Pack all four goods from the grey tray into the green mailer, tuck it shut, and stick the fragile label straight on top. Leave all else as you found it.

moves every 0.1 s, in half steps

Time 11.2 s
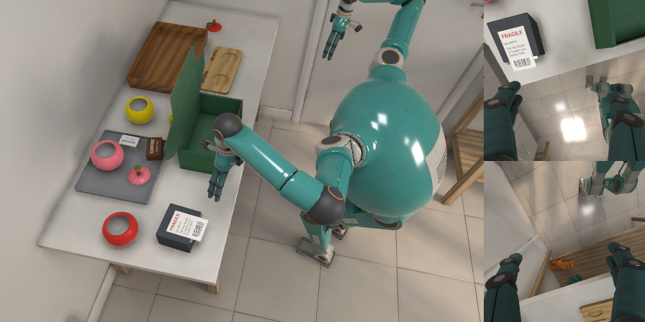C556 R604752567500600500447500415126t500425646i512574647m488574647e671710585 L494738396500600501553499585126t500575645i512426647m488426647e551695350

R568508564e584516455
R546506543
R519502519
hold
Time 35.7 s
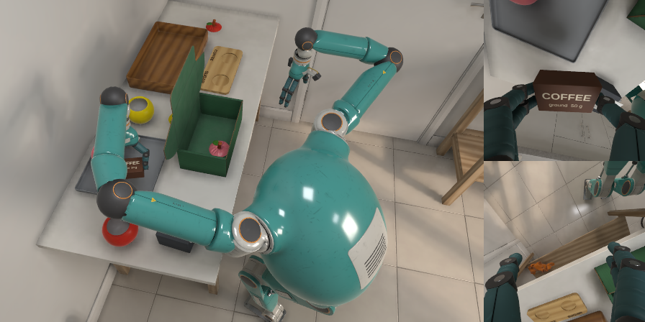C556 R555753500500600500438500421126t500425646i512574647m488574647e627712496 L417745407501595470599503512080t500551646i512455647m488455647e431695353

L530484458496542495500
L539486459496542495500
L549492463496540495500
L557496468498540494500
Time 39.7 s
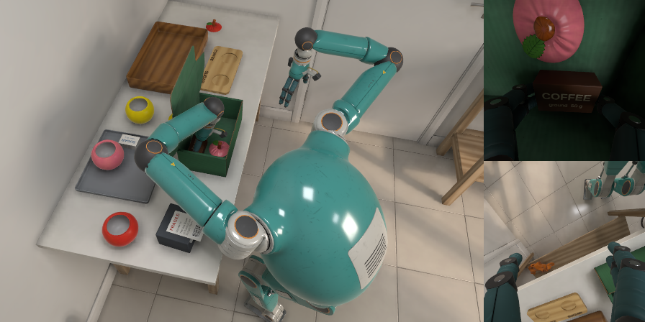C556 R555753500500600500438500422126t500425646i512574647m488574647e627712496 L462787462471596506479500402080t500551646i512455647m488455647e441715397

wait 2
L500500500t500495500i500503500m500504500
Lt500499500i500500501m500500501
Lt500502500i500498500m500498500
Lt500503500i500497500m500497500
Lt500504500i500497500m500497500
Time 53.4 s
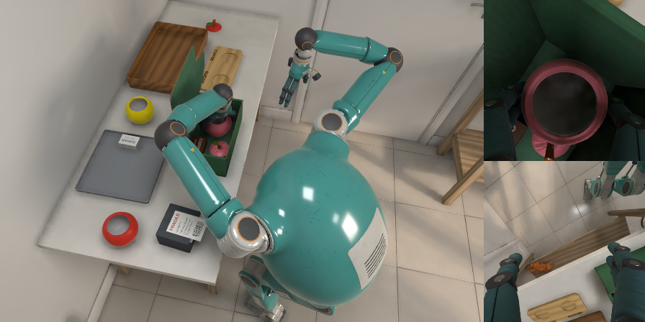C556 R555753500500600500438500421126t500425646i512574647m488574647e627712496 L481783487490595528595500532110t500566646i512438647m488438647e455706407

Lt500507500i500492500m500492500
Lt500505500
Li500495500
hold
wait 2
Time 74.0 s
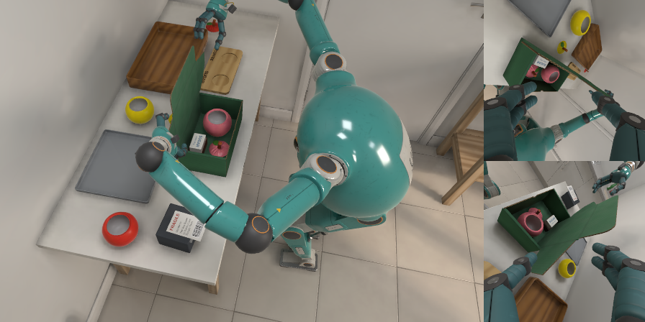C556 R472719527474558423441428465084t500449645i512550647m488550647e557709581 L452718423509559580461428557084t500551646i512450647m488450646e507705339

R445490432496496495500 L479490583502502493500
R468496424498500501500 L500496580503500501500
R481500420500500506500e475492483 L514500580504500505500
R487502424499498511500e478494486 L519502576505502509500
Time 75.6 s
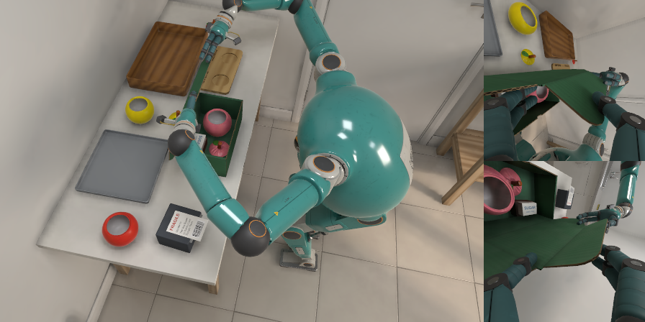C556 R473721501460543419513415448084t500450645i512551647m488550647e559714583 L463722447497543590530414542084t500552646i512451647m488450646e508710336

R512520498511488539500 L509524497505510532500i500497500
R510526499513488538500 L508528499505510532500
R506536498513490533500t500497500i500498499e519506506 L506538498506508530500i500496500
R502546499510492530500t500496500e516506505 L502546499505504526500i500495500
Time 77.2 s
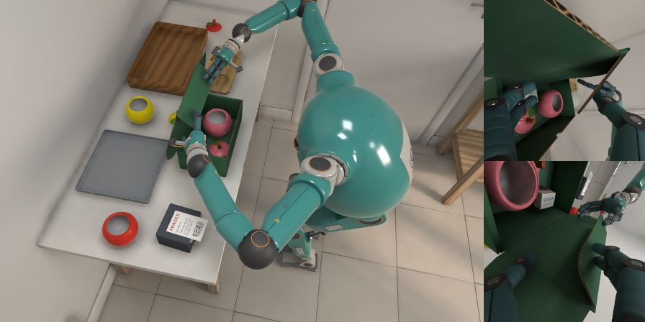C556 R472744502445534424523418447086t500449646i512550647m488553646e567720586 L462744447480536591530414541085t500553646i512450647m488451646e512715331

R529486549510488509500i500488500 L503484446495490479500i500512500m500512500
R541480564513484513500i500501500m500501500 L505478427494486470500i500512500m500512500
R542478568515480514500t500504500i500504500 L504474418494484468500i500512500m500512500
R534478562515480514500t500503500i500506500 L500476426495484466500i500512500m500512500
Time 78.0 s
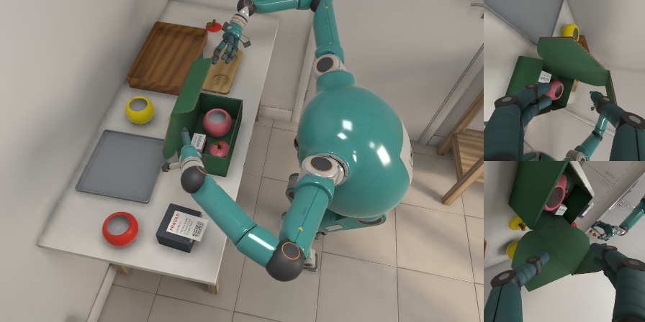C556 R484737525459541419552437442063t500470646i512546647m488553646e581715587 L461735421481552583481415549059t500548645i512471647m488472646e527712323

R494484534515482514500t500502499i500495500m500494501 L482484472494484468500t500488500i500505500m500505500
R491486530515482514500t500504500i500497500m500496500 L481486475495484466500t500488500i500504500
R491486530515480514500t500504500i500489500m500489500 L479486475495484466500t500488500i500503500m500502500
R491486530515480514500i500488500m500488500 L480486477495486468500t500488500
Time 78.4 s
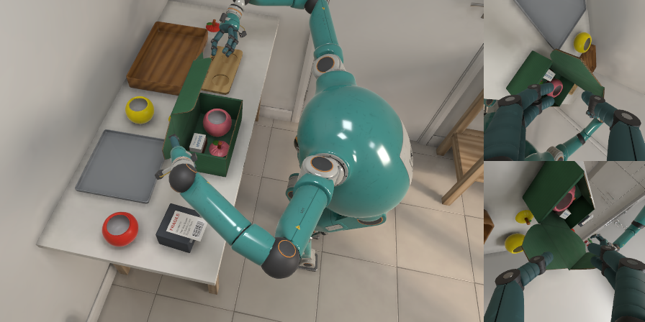C556 R483734532466547418566450444053t500475646i512542647m488547647e576717587 L458732415486559579455425548039t500533645i512477647m488477646e524711325

R491486528515482514500i500488500m500488500 L480486479494486468500t500499500m500501500
R489486525515482514500i500488500m500488500 L479486482494484468500t500497499i500504499m500504499e474490517
R487488519517480513500i500488500m500488500 L478488486494484468500t500495500i500501500m500501500e473488520
R484490514515480514500i500495500m500488500 L478490492495484468500t500495500i500502500m500501500
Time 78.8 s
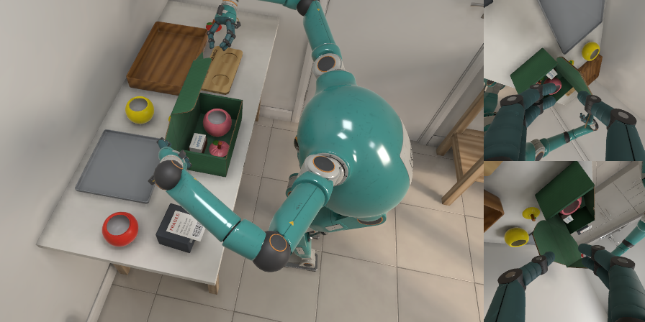C556 R481731537473553420578464450036t500477646i512527647m488533647e569719587 L453729411492565575434440545031t500528645i512480646m488479646e518710328

R480492511515482514500i500495500m500489500 L478494497495484466500t500498501i500498501m500499501
R479492505515482514500t500503499i500498499m500499499 L478492503495484466500t500499500i500499500m500500501
R478492499516480516500t500500499i500497500m500497500 L478494510494484468500t500498500m500499500
R475494496516480516500t500499500m500498500 L477496514494484468500i500499500
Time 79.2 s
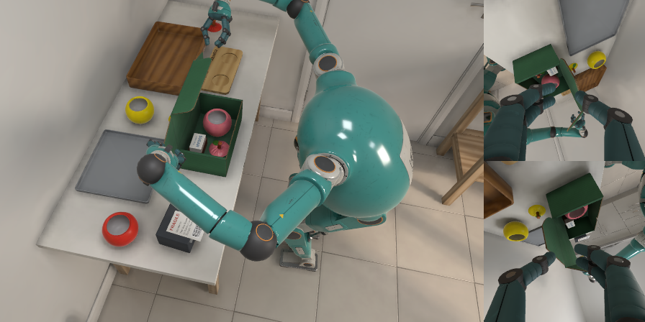C556 R477729539479559422588478459029t500478645i512523646m488525646e559721584 L449728411501569572416461538029t500525646i512479647m488479647e510708334

R475496494515482514500t500499500i500499500 L478498516495484468500
R473498490515482514500m500498500 L479500520495484468500
R476504485515482514500 L482506523494484468500
R479516475515482512500 L489518531494486470500
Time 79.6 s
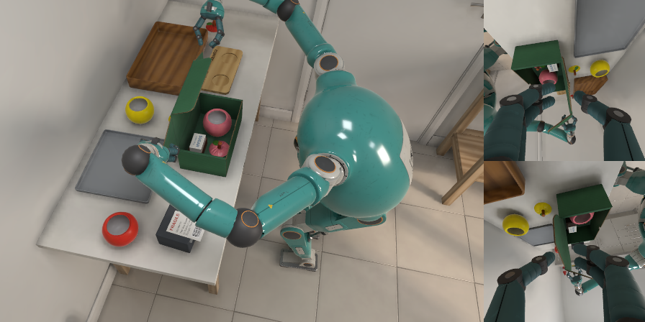C556 R471729537483566427595492470028t500477645i512522646m488523646e549721581 L445728415509571570406484529028t500523645i512478647m488478646e503707342

R482528466512484511500 L498528537495488474500
R488532466510490509500 L503532533498490482500e488498515
R492528471506494506500 L505528528498494488500e492502509
R497516484503496503500 L506516517500496494500e495502504
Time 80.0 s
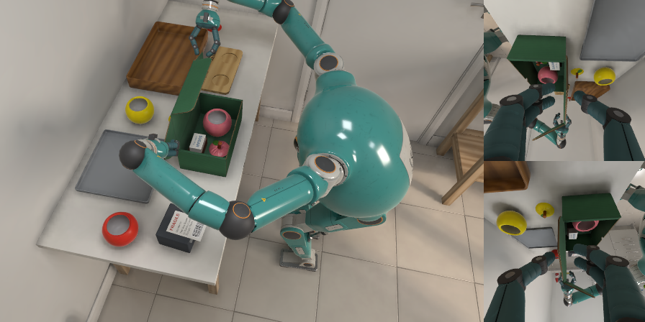C556 R469735531485570430597499478028t500477645i512522646m488522646e545723579 L445734422515571569403499523028t500523645i512478647m488478646e499708346

hold
L500500500500500500500
hold
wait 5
R499502498t500504500i500496500m500495500 L501502502t500495500i500505500m500504500
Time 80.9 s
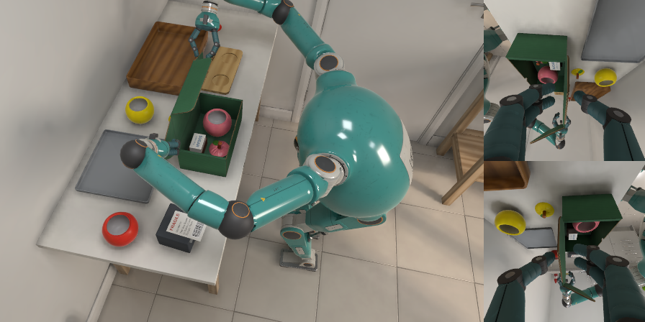C556 R468736530485571431598500479028t500477645i512522646m488522646e545723579 L445735423516571569402501522028t500523645i512478647m488478646e499708347

R499504496 L501504504
R499506496t500504500i500496500m500495500 L502506506t500495500i500505500m500504500
R499506496t500504500i500496500m500495500 L500506506t500495500i500505500m500505500
R498504494t500504500i500496500m500495500 L499506504t500495500i500505500
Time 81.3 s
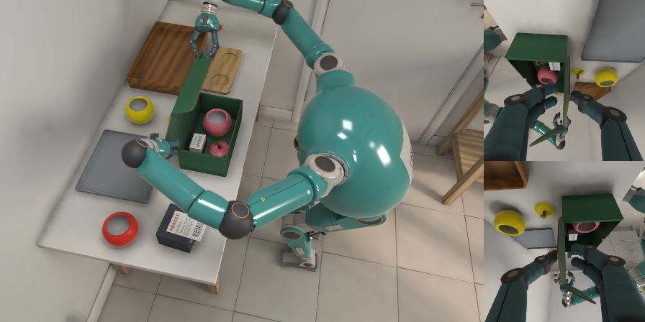C556 R468737529485571431598500479019t500482645i512517646m488517646e545724579 L445736424516571569402501522017t500517645i512483647m488482646e499708347

R498504494t500504500i500496500m500495500 L501504504t500495500i500505500m500504500
R501504496t500504500i500495500m500495500 L501504504t500495500i500505500m500505500
R501504497t500504500i500495500m500495500 Lt500495500i500505500
R499502498t500504500i500495500m500495500 L501502502t500495500i500505500m500505500
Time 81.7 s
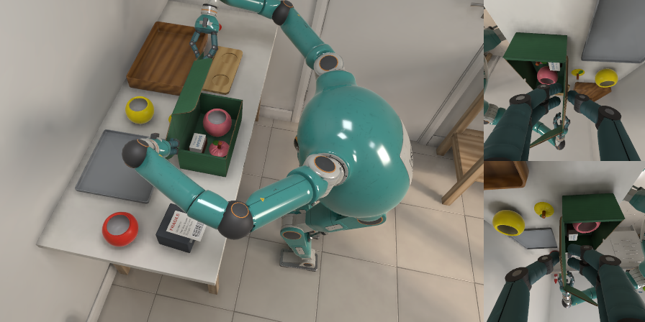C556 R468738528485571431598500479008t500486645i512512646m488511647e545724579 L445737425516571569402501522006t500511645i512489647m488488646e498708347

R499502498500502500500t500504500i500495500m500495500 Lt500495500i500505500m500505500
R503500497501508497500t500504500i500495500m500495500 L504500501499492498500t500495500i500505500m500505500
R508498497502516493500t500504500i500495500m500495500 L509500501496484495500t500501500i500501500m500505500
R511498496501524491500t500501499i500499499m500499499 L513500502494476494500t500497498i500503498m500502499
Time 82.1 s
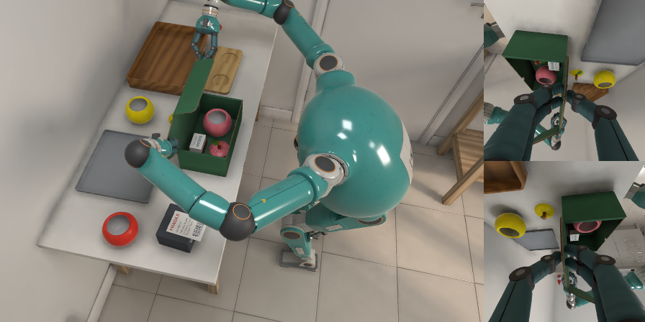C556 R469738527483572432596498473000t500490646i512507647m488507647e547724580 L446737425513571569401503516000t500509646i512492648m488491647e500708345

R513498494501528491500t500504498i500498499m500497498e534482514 L515498501493472492500t500493497i500505498m500504498
R514498491502532487500t500507496i500497498m500494497 L516496503492468490500t500489495i500507497m500505497
R515496489501534485500t500508496i500496498m500493497 L516496505492466488500m500506497
R513494487501532485500t500508497i500496498 L518494509492466488500i500505498
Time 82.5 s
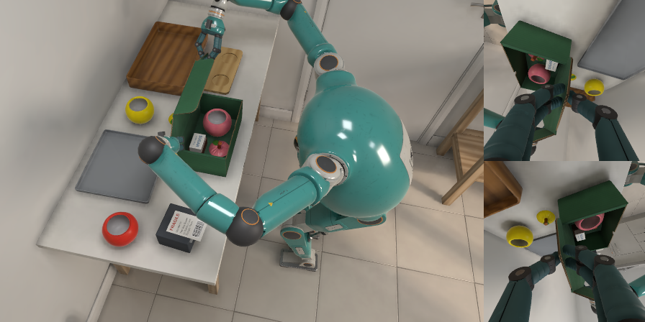C556 R471738526474574438587490451000t500490645i512505645m488507647e553720582 L449737425503575566401511492000t500508645i512494646m488491646e504706341

R512492485503532484500 L518492511492468488500t500491496
R511492482502532482500t500508497 L517490513493468485500
R510492480501532483500 L515490514492466484500
R506492479501532483500 L514490516490466484500
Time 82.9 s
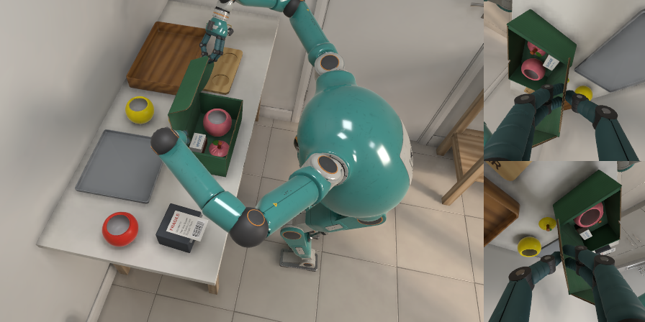C556 R473737523470579447571481432000t500490645i512505645m488506646e555717582 L452736427495579561408520467000t500508645i512493647m488492646e507703340

R506492479502532480500 L515490518490468484500
R505492477500532481500 L513490519492468484500
R502490476500532481500 L511490520492468484500i500507497m500505498
R500492475500532481500 L510490522492468484500e495474523
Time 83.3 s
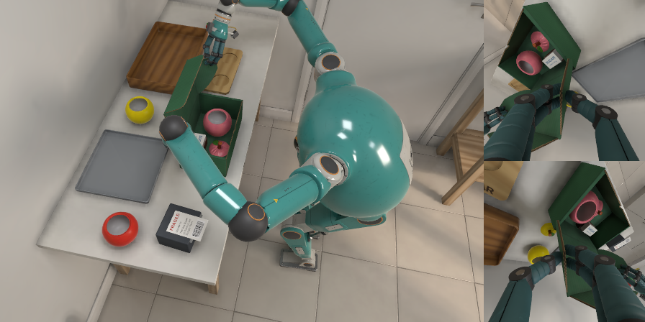C556 R474736519469583454549473417000t500490645i512506646m488506646e552715580 L455735430491584554421527445000t500508645i512493647m488492646e506700343

R498492475500532481500e478482484 L508490525492468484500
R496490476500532481500e477478482 L506488525492468484500
R494490477500532481500 L504488524495468485500
R492494475498532482500 L505490526495468485500
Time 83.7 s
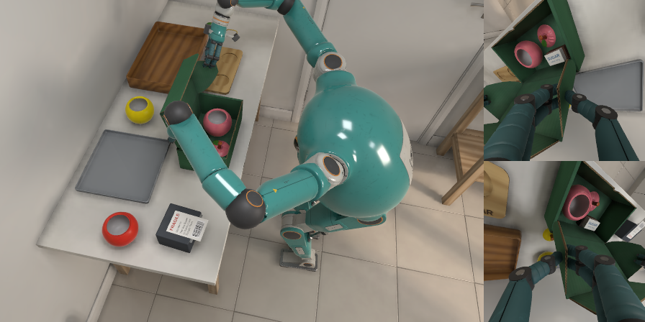C556 R474735515471587461527468409000t500490645i512506646m488506646e546711577 L456734434490587548438532429000t500508645i512492647m488492646e504695348

R492494475499534484500 L503492527494468483500e482488534
R490492476499534484500 L501492527494466483500e480492534
R490492476497532484500 L499494528495466485500e482492534
R485494475497534484500i500495497m500496498 L498494530496466487500e485486537
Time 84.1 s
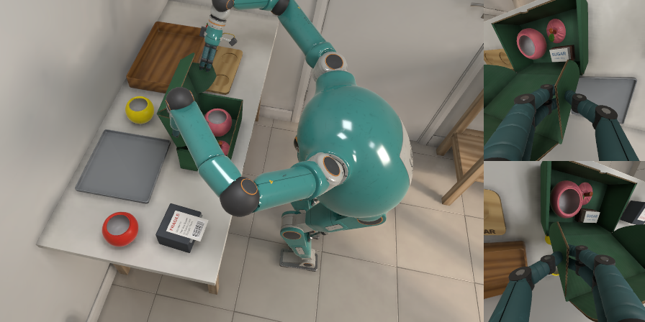C556 R471733509473591467496465406000t500490645i512506646m488506646e540708572 L456732440490591540465535413000t500508645i512492648m488492646e501692355

R483496476497534486500 L496494531496468487500i500509495m500504499e487482538
R484496478498532488500 L494496527496470487500
R487496479498528488500 L494496525498472488500
R492498488499516492500 L497498516500482494500
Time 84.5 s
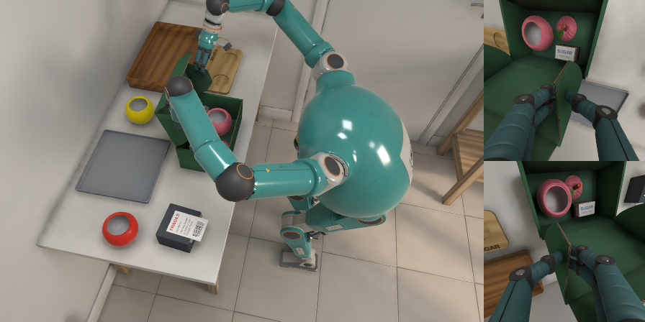C556 R468733505475593473471466411000t500490645i512507646m488506646e534706566 L455732446490593535489534407000t500508645i512492647m488492646e498689363

R496498495499506498500 L500496506
Ri500492497m500497499
hold
Rt500507497i500494497 Lt500493497i500507497m500503499
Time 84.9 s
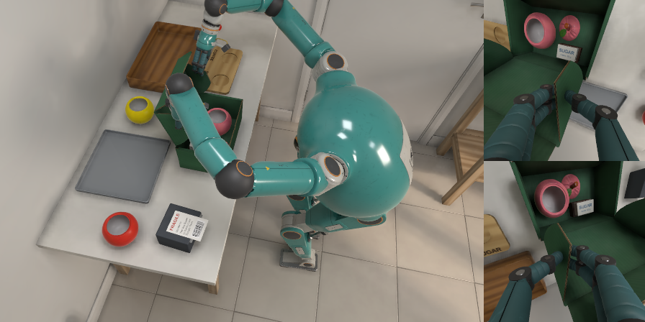C556 R467733504475593473468466412000t500490645i512508646m488506646e534705566 L455732447489593534492534406000t500508645i512492647m488492646e498689364

R503498503499494503500t500502499i500498499m500499500 L501498497501506502500t500498499i500502499m500501500
R507496508499490504500t500499500i500501500m500501500 L502496493503510503500t500501500i500499500m500499500
R508496510500488506500t500498500i500502500m500502500 L503496491504512505500t500502500i500498500m500498500
R508496510500486506500t500497500i500504500m500504500 L504496486504514505500t500502500i500496500m500496500
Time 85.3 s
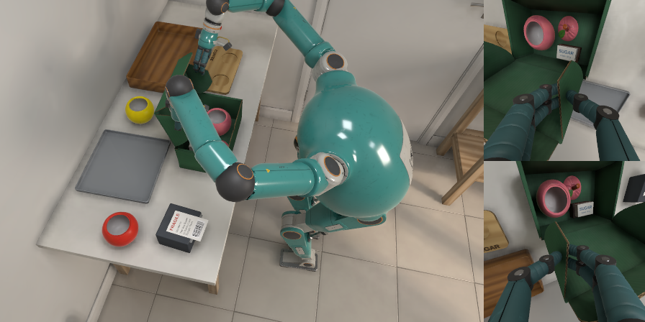C556 R468733505474592472474465410004t500487646i512508647m488507646e535706567 L455731445489592536486535407003t500511646i512491648m488491646e499690361

R512498517499478509500t500496500i500505500m500505500 L504496480505522509500t500503499i500495500m500495500
R517496524498472513500t500488499i500513500m500514500 L505496471506530513500t500511499i500488499m500488500
R520494529499468517500t500478499i500520500m500521500 L506494466509534514500t500521498i500482499m500481500
R520492529499466517500t500469497i500526500m500527500 L507492464509534514500t500531497i500476499m500475500
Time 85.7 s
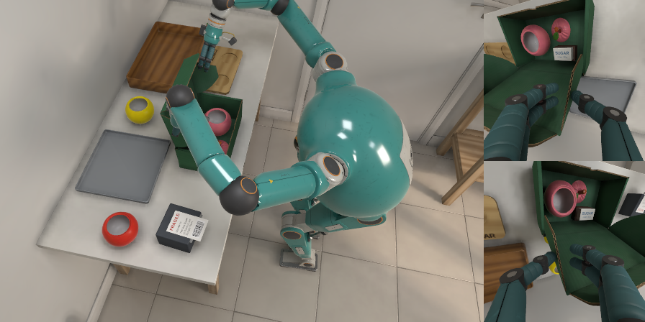C556 R472731510471589466496463407028t500475645i512520647m488519646e541708573 L456730440489590543465537414025t500522646i512480647m488480647e501693353

R520486533499466517500t500467497i500528500m500529500 L506486462508534516500t500535496i500473499m500473500
R522480539500466519500t500481500i500523500m500523500 L504478456506534517500t500523500i500476500m500472499
R524474545501466521500t500493501e549502526 L503474453506534519500t500509502m500483500
R522472545503466522500t500501502m500507500e548498522 L500472449506532519500t500500502i500492500m500493500
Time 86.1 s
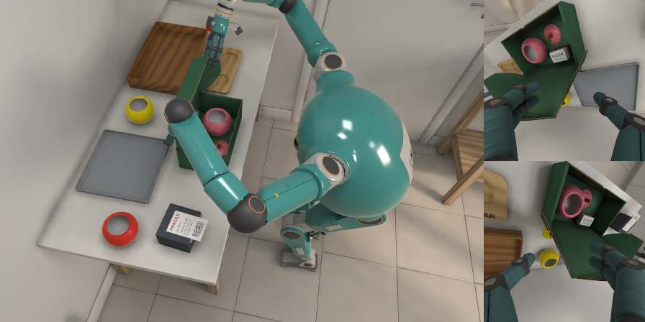C556 R476727518469585458525464410085t500446644i512548647m488548647e551710578 L457726431489585551440535428086t500554644i512452647m488450647e506697344

R515476544503468522500 L495476453506532519500
R506484542501468523500 L487484460509532520500m500501500
R487498538501468521500 L475498470509532520500
R474508534501468523500 L464506481509532520500
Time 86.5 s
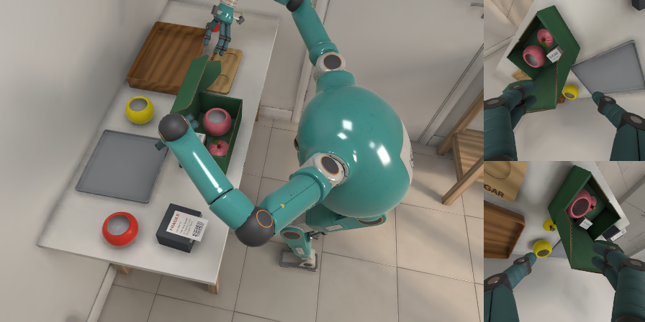C556 R477724527466580451551472418085t500448646i512550647m488550647e557712582 L455722422490580559420529447085t500552645i512450647m488449647e509701339

R464512531499470523500 L455514486509532520500
R464514531499470523500 L453516486509532520500
R462514532499468523500 L453516486510532522500e487510506
R462516530500468525500 L454516488510530522500
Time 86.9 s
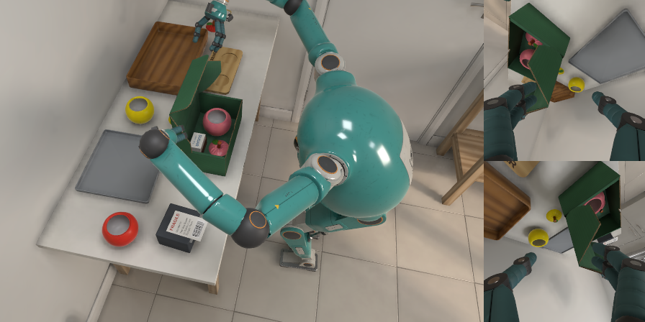C556 R470726533465574443572482433085t500448646i512550647m488550647e555716582 L445725419493574567407518469085t500552645i512450647m488449647e507704340

R463518527500470525500 L457518491510530522500
R463524523499470523500 L458526495510532522500
R463538504499468523500 L465538510510532522500
R465550489501470523500e474530492 L472550522511530520500
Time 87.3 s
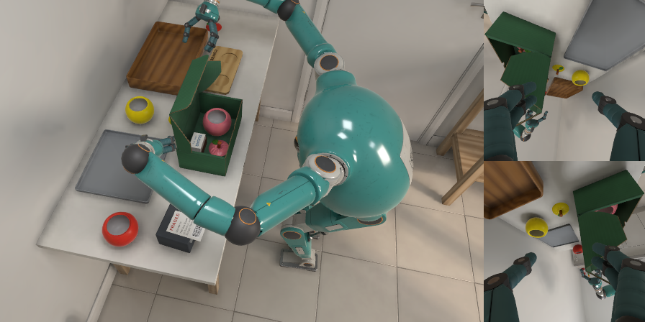C556 R462732537467568434588496452085t500448646i512550647m488550647e549722581 L436731419497568573400504493085t500552645i512450647m488449647e502708343

R471548482501476521500e479526494 L482550527508526516500
R479538482501482515500e484520495 L489540525506518513500
R490522489501490508500 L495522516505510509500
R497508497
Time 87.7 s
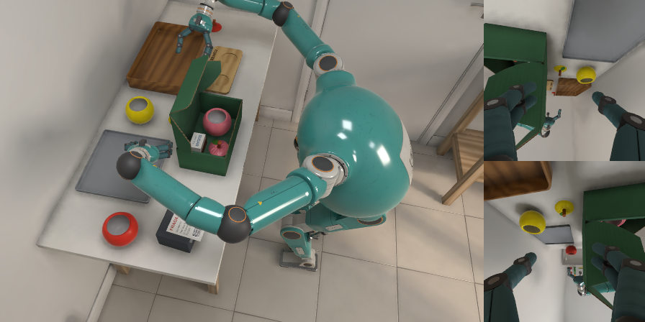C556 R457740534469564430593506464085t500448646i512550647m488550647e546726579 L433739424502564576400495507085t500552645i512450647m488449647e497713346

hold
hold
R516496480501492504500 L523496511499508503500
R530492458502484506500 L544492525499516504500
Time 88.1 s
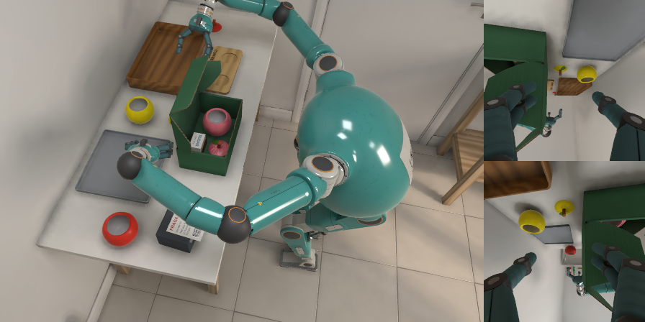C556 R458740532470564430594508467085t500448646i512550647m488550647e546726580 L435739425503564577401493510085t500552645i512450647m488449647e498713346

R531492447499478498500 L549492534499522498500
R522496446499474490500 L541496539499526490500
R507502447496472482500 L530502545496528482500e464498550
R500506449496474476500 L522504547494526477500e459498565
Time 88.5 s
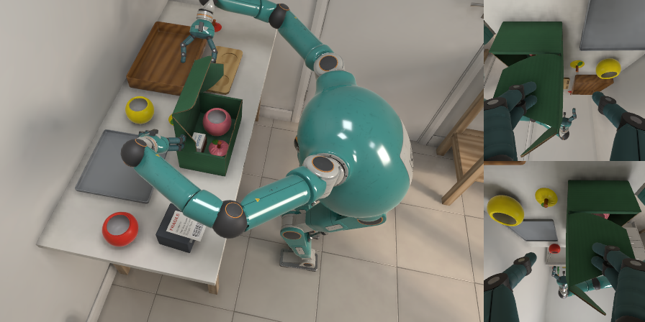C556 R463739521487565425599502485085t500448646i512550647m488550647e540727576 L444738433520565574404499527085t500552645i512450647m488449647e494712351

R500506451495476474500 L520506546494524475500e457502572
R504504454497478478500 L520506542495520479500
R509502459499480490500 L524502534497518491500
R516498465501484504500 L529498522501516504500
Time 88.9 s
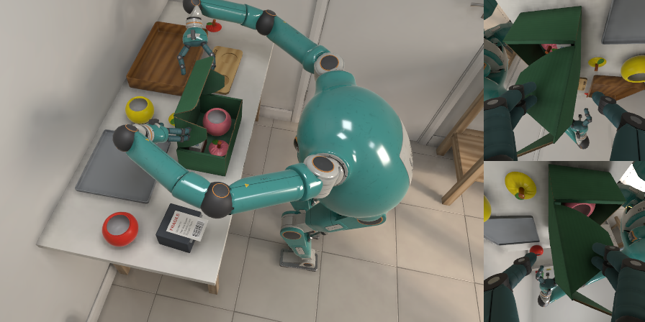C556 R464740511509563423599488502085t500448646i512550647m488550647e528728567 L449739442541563566410513542085t500552645i512450647m488449647e487713363

R524492477503488522500e516490516 L531492511505514520500
R529488486505490534500 L532488502509510533500
R533488491505492539500 L533486497513508538500
R535492490503492539500 L534490495513508538500e536486444
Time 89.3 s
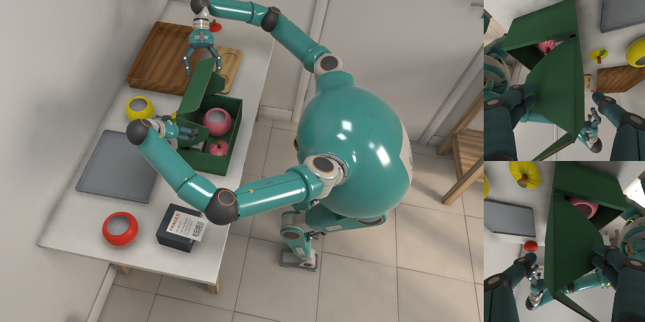C556 R470738507502567426599509510085t500448646i512550647m488551647e534726572 L456737443533567567414492550085t500552645i512450647m488449647e491712356

R539504491505494539500 L540504493512506536500m500501500e541492440
R543514490503496539500 L546512491512506536500e548498435
R546526491503498539500 L547524490512504536500
R546530493503498539500 L547528490515504537500
